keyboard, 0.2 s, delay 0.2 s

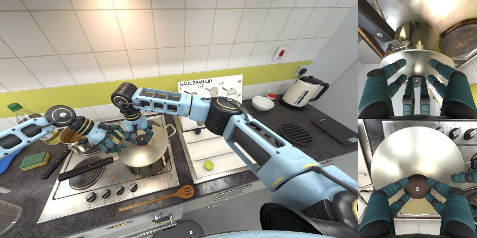R -166 437 318, 1 100 0, -97 1 -25, 33, tips 19 -24 130, 19 25 131, -19 25 131, -19 -24 131. L -251 443 299, 56 82 13, -22 0 97, 44, tips 19 30 131, 19 -30 131, -19 -30 131, -19 30 131. Base. Camera 616, 0 71 71, 100 0 0

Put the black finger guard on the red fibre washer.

R> z32 thumb 0 -3 0 index 0 4 0 middle 0 4 0 ring 0 -5 0
